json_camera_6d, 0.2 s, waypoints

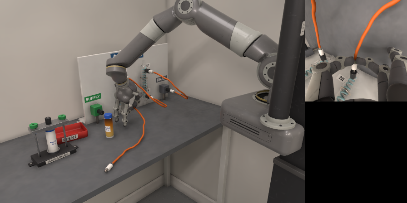R -101 35 1342, 21 66 72, -61 66 -43, 2, tips 0 -17 158, 30 97 175, 0 8 162, -30 97 176. Base. Camera 581, -2 -94 -35
{"arm": {"position": [-0.101, 0.035, 1.342], "rotation": [0.760, 0.351, -0.547, -0.615, 0.663, -0.428], "gripper": 0.002, "thumb": [0.000, -0.017, 0.158], "index": [0.030, 0.097, 0.175], "middle": [0.000, 0.008, 0.162], "ring": [-0.030, 0.097, 0.176]}, "base": [0.000, 0.000, 0.000]}

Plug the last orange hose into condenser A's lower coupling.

{"arm": {"position": [-0.101, 0.034, 1.340], "rotation": [0.759, 0.351, -0.548, -0.615, 0.663, -0.427], "gripper": 0.000, "thumb": [0.000, -0.012, 0.156], "index": [0.030, 0.106, 0.170], "middle": [0.000, 0.000, 0.157], "ring": [-0.030, 0.106, 0.170]}, "base": [0.000, 0.000, 0.000]}
